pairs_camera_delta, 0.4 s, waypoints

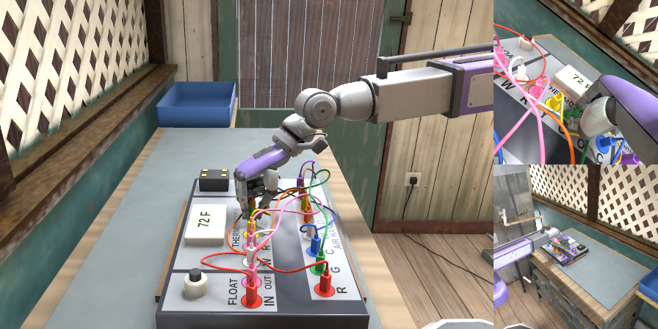R 14 92 770, -3 97 26, -99 1 -14, 0, tips 14 40 122, 16 64 122, 7 33 73, -8 29 66, -18 31 59. Base. Camera 467, 0 -92 -40

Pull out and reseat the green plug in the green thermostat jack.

position x=+0 y=+1 z=+1 rotation rx=-0.1 ry=+0.0 rz=+0.0 grip=+9 thumb thumb_x=+1 thumb_y=-12 thumb_z=+0 index index_x=-1 index_y=+3 index_z=+0 middle middle_x=-1 middle_y=+5 middle_z=+17 ring ring_x=-2 ring_y=+3 ring_z=+12 little little_x=+0 little_y=+2 little_z=+11 | base forward=+0 left=+0 turn_left=+0.0
